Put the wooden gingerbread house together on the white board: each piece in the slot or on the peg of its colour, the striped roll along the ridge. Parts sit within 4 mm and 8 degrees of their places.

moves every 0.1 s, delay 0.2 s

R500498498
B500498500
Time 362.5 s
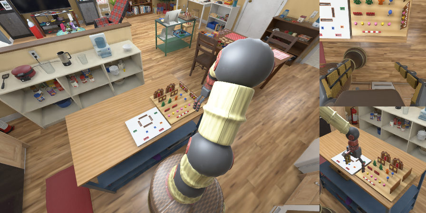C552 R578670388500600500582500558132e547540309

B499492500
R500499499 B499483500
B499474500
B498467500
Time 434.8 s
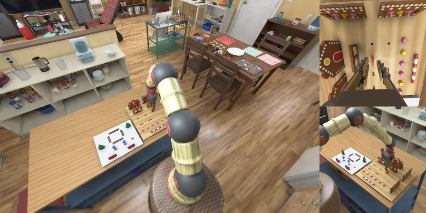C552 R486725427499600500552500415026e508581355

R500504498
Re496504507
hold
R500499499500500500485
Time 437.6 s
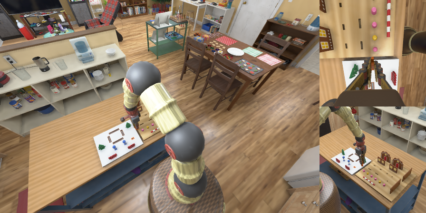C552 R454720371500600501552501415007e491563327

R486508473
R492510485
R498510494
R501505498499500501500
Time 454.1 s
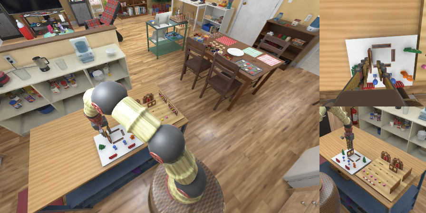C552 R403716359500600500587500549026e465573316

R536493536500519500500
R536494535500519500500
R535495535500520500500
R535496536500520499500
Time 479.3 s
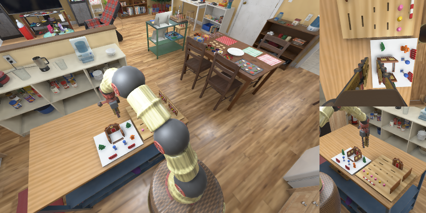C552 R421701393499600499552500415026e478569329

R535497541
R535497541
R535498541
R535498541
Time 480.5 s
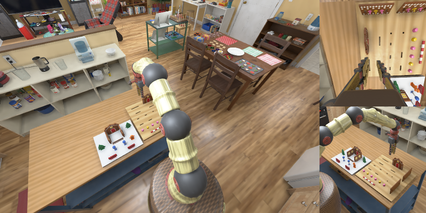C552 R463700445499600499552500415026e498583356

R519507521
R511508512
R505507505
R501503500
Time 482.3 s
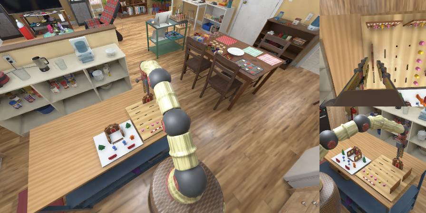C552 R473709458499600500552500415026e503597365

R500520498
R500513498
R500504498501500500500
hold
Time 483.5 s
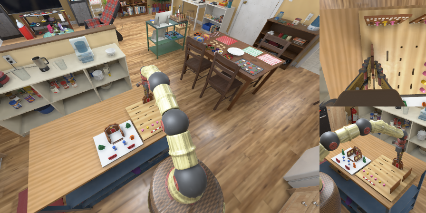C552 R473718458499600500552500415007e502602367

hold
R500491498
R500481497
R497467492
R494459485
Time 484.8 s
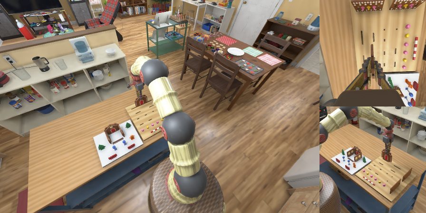C552 R460697430499600501552501415007e498574348

R476491449
R476492450
R477492450
R477492450
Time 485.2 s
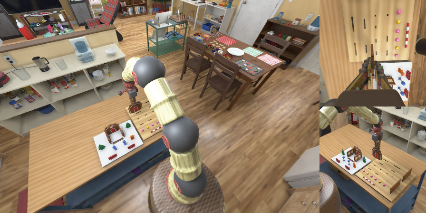C552 R448694406499600501552501415007e493562333

R477491450
R478492450
R478492450
R478492450
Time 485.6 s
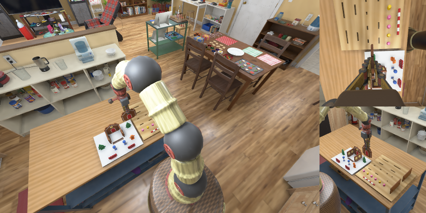C552 R438691385500600501552501415007e491556321

R477493450
R477497451
R477507455
R478519460
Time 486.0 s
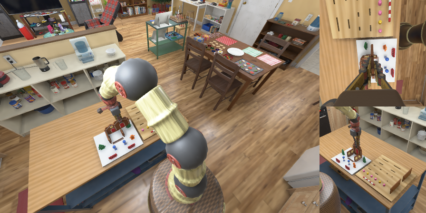C552 R429689367500600501552501415007e489552313

R482532472
R487540484
R492539494
R496531500
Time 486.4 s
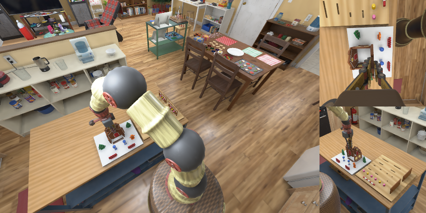C552 R419701352500600500552500415007e479557309

R499521501
R501513501
R501505501
hold
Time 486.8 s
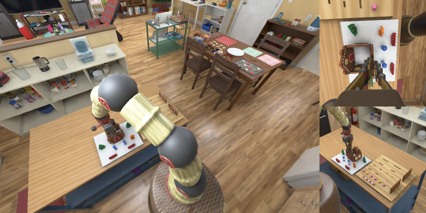C552 R418712351500600500552500415007e475563311

hold
hold
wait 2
R503498501
hold
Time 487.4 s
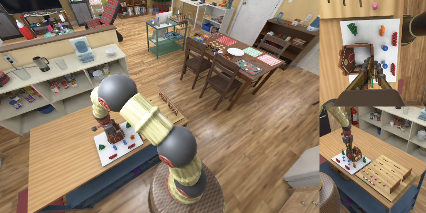C552 R417713352499600500552500415007e474564312

R503498501
hold
hold
R500500500
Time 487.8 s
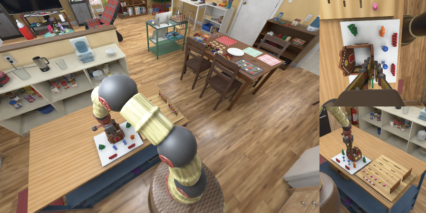C552 R418713352499600500552500415007e474564312

R500501500
R500501500500501501500
R501501500
R502501499
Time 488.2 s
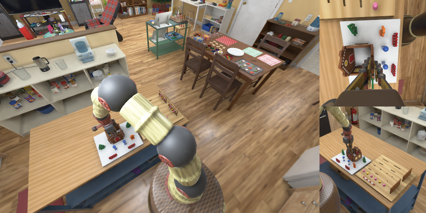C552 R418714352499600500552500415007e474564313

R502501499
R501502500
R501503500
R501504500
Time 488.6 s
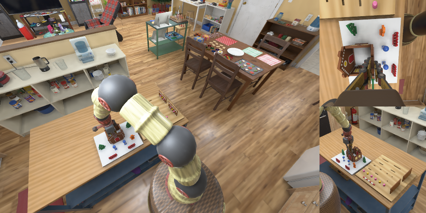C552 R417715352499600500552501414007e473565313

R501504500
hold
hold
R502499499
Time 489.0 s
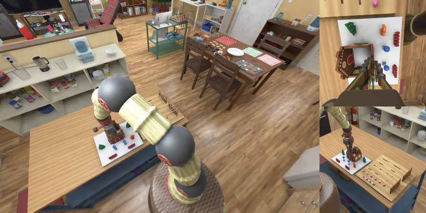C552 R417717352499600500552500414007e472566314

hold
R502499499500500500519
hold
hold
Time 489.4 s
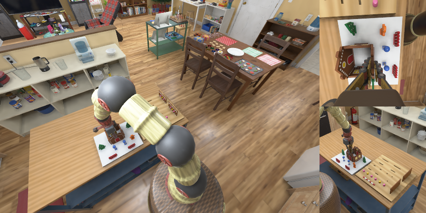C552 R417717352499600500552501414007e472566314

hold
hold
hold
hold
hold
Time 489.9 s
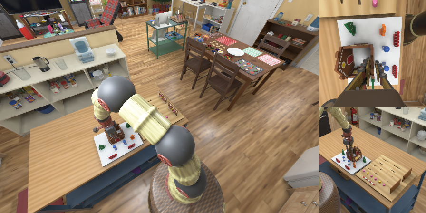C552 R418718352499600500552500414022e472566314

hold
hold
R501498500
R501494500
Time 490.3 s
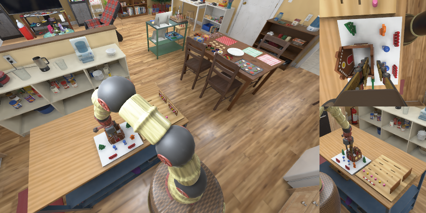C552 R418718352499600500552500414026e472566314

R502487500
R502479500
R502472500
R505472502500500500497
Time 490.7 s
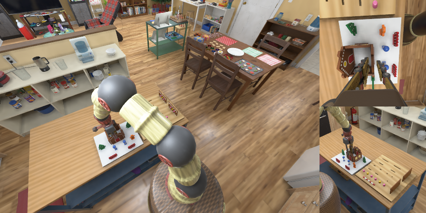C552 R418713352499600500552500414026e474564312

R511477506500501500500
R522484514500505500497
R534489522500512500500
R544493528499516500500
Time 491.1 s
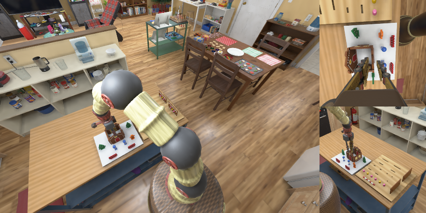C552 R422704356499600500549501413026e480558311

R547496530499518500500
R548499530500519499500
R547500530501519499500
R547500530501519499500
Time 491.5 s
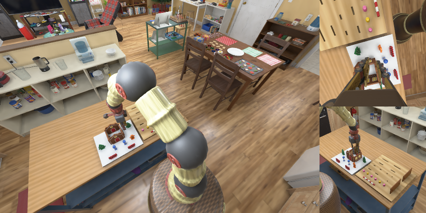C552 R438703366498600499529500404023e487556315

R547501530500519499500
R548502530500518499500
R548503530500518499500
R547503530501519500500
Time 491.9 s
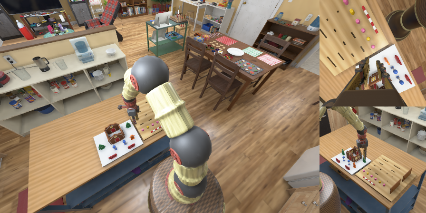C552 R457703379499600499501499400023e497555321

R547503531501519500500
R547503530500519499500
R547502530500519499500
R547503530501519499500
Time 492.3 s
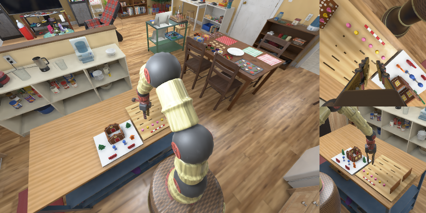C552 R477705391498600500474499403023e505556328

R547503531501519499500
R547503530500519499500
R546503530500519499500
R546504530501518499500
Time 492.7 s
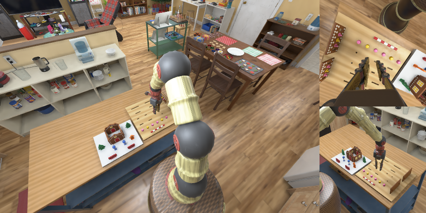C552 R497707404498600499449499414023e515559335

R546505530501518499500
R544506528501518499500
R542507527501518499500
R537508524500515499500
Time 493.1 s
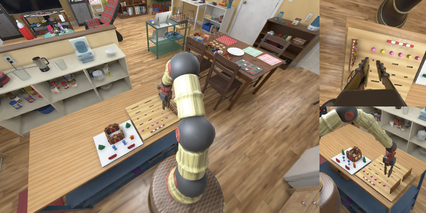C552 R517709417498600499427498431023e524564343

R530509519500511499500
R520510513501506499500
R510509506
R504506501
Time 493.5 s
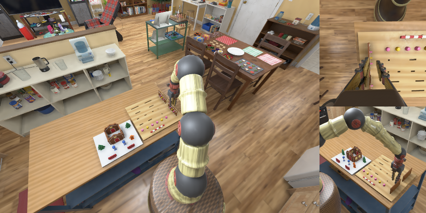C552 R531714426498600499415498447023e532571350

R501502500501500499500
hold
hold
hold
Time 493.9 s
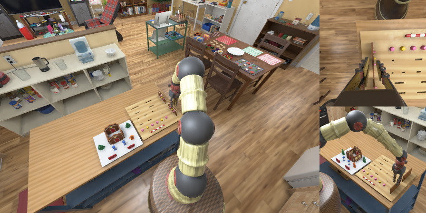C552 R533717428499600500415499448023e533574352

hold
R499498498
R498498497
R498498497
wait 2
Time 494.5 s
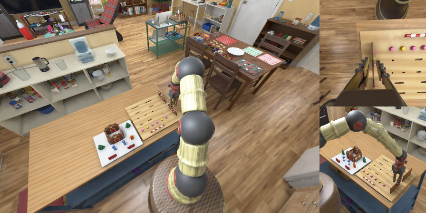C552 R533717428499600500415500448023e533574352

R500504499
R500511499
R500517499
R500519499501500500489
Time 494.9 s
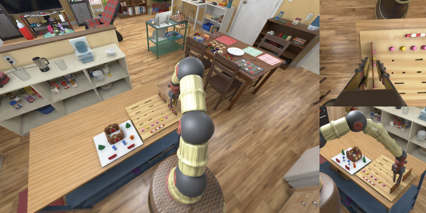C552 R533718428499600500415500448023e533574352

R500516498
R500510498
R500504499
R500500498
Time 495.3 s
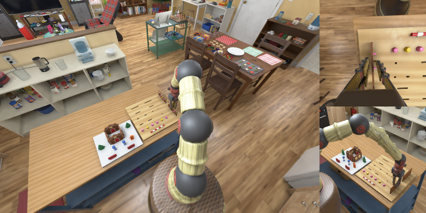C552 R533727428499600500415500448023e533580355

hold
R500497499500500500485
hold
hold
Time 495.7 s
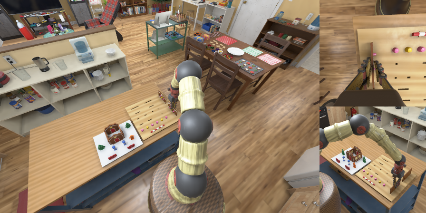C552 R533727428499600501415500448011e533580356

hold
hold
hold
hold
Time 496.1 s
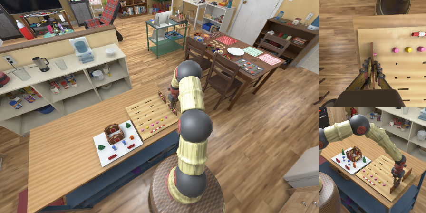C552 R533727428499600500415500448005e533580356

hold
R500491498
R498484497
R492480494499497499500
R484482489497494498500
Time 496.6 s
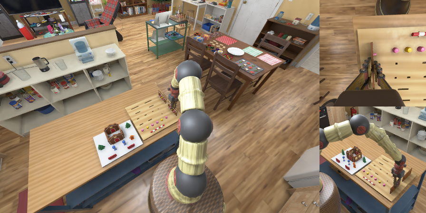C552 R533725427499600501415500448005e533578354

R479485488495490497500
R478488487493486496500
R477491486492483496500
R476491486493482496500
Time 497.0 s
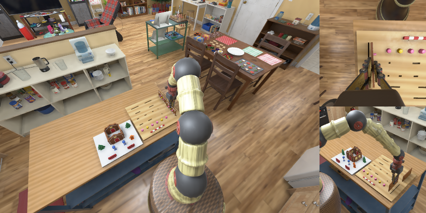C552 R527719425502600497419500441005e529575353

R476492485493482495500
R476491484492483495500
R476492484492483495500
R476493485492483495500
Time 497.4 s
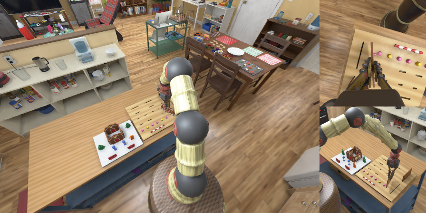C552 R517716419511599488437498422005e521575352

R476494485492483496500
R476494485492483496500
R476493485493482495500
R476493485493482495500
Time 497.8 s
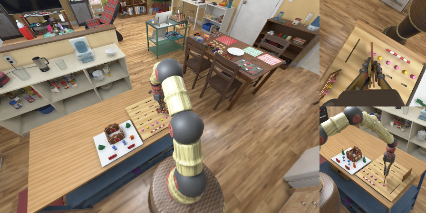C552 R507714413522596481458491410005e512576352

R476494486492483495500
R476495486492483496500
R476495485492483496500
R476494485493483495500
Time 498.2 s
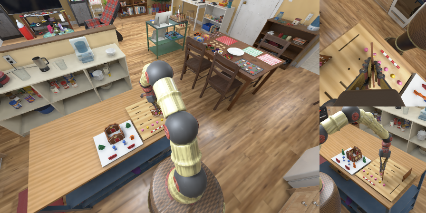C552 R497712408534591478482483403005e502577350

R476494485493483495500
R476494486492482495500
R476494486492482495500
R476495486492483495500
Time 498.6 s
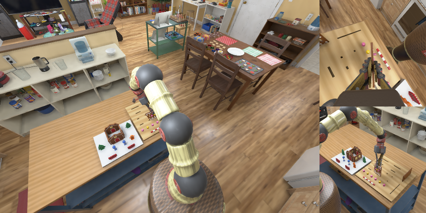C552 R487710402546586478505473404005e492579348

R477495486492483496500
R477495486492483496500
R477494486493483495500
R477494486493483495500
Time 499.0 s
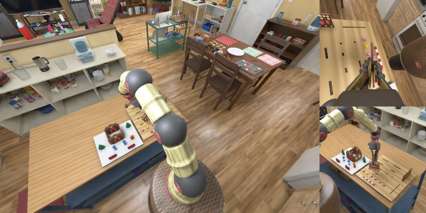C552 R476708396559579483530459414005e479583343

R477495487492483495500
R477495487492483496500
R477495487492482496500
R477494486492482495500
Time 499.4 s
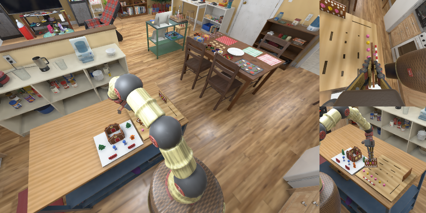C552 R465706390568573491547447429005e470585338

R477495486493483495500
R477495487493483495500
R477495488492483496500
R477496487492483496500
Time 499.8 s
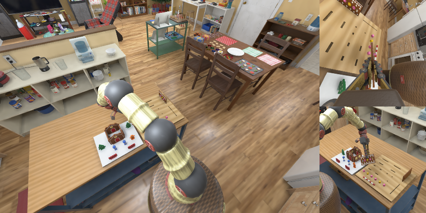C552 R456705385573568500557438447005e463587333

R478496487492483495500
R477496487493483495500
R476497487493482495500
R477497487492482495500
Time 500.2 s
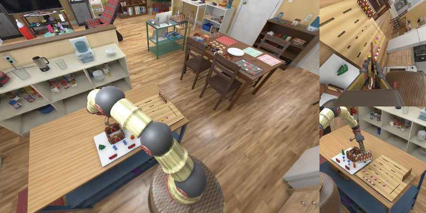C552 R446704380576563511564429470005e456589326

R477498487492483495500
R477498487493483496500
R477499487493483496500
R477500487492483496500
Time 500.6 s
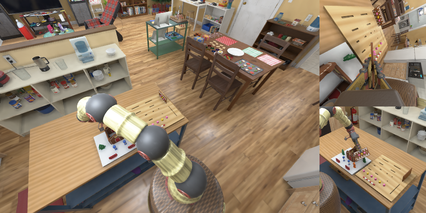C552 R435703375576560524563422495005e450591319

R478502488493484496500
R480503489494485496500
R481507489495488497500
R483510489496492498500
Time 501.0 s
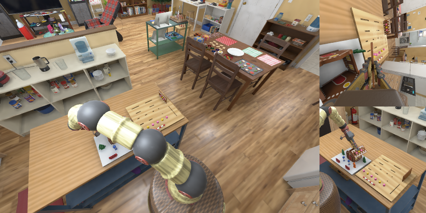C552 R423704370572558538555419521005e444593310

R489511492498496499500
R494509496
R499505499
R501500499
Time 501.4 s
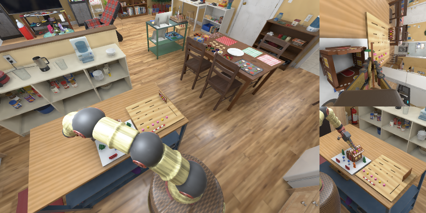C552 R417708366570558543549418530005e441596308

hold
hold
hold
hold
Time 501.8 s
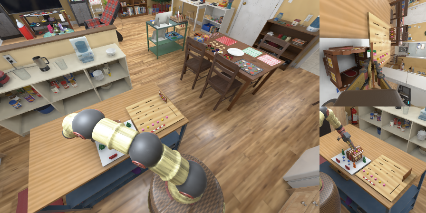C552 R416710366569558543550419530005e441598307

R503499501
hold
R503498501
hold
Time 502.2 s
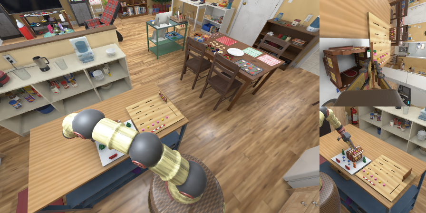C552 R417710366570558543550418530005e441598308

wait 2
R501499499
R501500498
R501501498
R500501498
